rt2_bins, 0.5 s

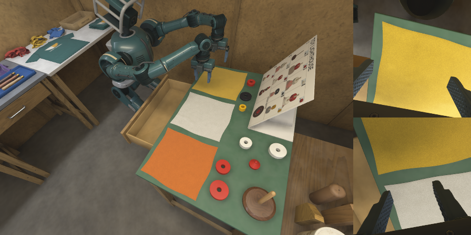R 557 -81 906, 0 -1 -100, 100 -1 0, 60. L 559 124 905, -1 1 -100, 100 -1 -1, 110. Base. Camera 822 -738 1506, -37 49 -79, 88 46 -13

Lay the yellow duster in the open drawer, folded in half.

0 128 128 128 128 128 128 117 128 128 128 128 128 128 0 145 148 128
